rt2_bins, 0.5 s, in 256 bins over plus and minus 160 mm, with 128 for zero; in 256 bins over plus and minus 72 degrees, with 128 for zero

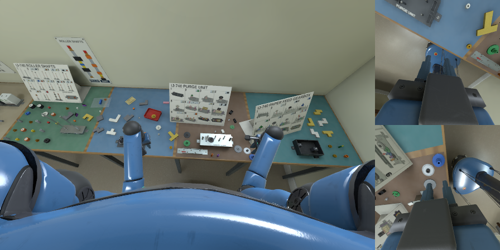R 400 -391 920, 0 1 -100, -100 1 0, 27. L 375 265 960, 0 0 -100, 30 -95 0, 33. Base. Camera 96 3 1726, 50 2 -87, 5 -100 0

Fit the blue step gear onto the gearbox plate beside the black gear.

0 119 102 93 128 128 128 183 128 128 128 128 128 128 164 128 128 128
